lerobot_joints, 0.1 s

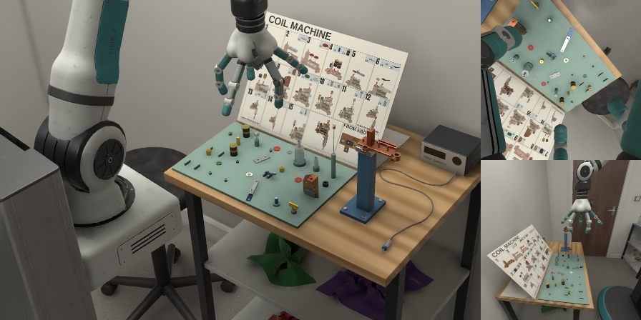R joints -12 21 108 0 52 -76, 550 101 289, -1 0 -100, 4 100 0, 121, tips 0 -72 147, 113 -37 129, 40 54 147, -40 54 147, -113 -37 129. Torso joints 789. Base. Camera -444 -944 1162, 54 60 -59, 71 -70 -6
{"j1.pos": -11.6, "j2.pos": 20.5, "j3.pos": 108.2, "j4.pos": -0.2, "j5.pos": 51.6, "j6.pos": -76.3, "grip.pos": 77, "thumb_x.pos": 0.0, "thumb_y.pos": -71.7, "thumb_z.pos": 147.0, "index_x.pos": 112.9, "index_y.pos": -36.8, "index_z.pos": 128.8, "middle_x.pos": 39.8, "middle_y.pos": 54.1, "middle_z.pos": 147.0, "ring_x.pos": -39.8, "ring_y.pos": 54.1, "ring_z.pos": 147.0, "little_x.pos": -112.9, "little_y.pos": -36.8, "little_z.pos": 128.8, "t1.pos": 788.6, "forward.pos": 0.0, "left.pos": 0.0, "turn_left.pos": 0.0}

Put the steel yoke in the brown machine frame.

{"j1.pos": -12.6, "j2.pos": 25.7, "j3.pos": 105.8, "j4.pos": 0.1, "j5.pos": 48.4, "j6.pos": -73.4, "grip.pos": 66, "thumb_x.pos": 0.0, "thumb_y.pos": -64.7, "thumb_z.pos": 147.0, "index_x.pos": 112.4, "index_y.pos": -36.2, "index_z.pos": 129.3, "middle_x.pos": 32.8, "middle_y.pos": 45.1, "middle_z.pos": 147.0, "ring_x.pos": -32.8, "ring_y.pos": 45.1, "ring_z.pos": 147.0, "little_x.pos": -112.4, "little_y.pos": -36.2, "little_z.pos": 129.3, "t1.pos": 788.6, "forward.pos": -0.1, "left.pos": -0.1, "turn_left.pos": 0.0}
